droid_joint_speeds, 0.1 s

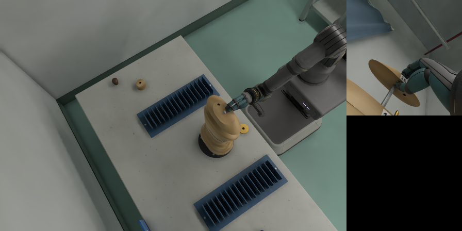R joints -16 27 -20 127 3 -98 8, 568 -3 368, 100 -1 -3, 3 2 100, 13, tips 13 26 104, 17 52 105, 4 52 105. Torso joints 484. Base. Camera 895 234 1302, -15 -33 -93, -84 54 -6

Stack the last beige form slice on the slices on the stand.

[0.04, 0.26, 0.06, -0.05, 0.07, -0.20, 0.03, 1.00, 0.000, 0.000, 0.000, 0.000, 0.000, 0.000, 0.000, 0.000, 0.000, 0.000, 0.000, 0.000, 0.00]
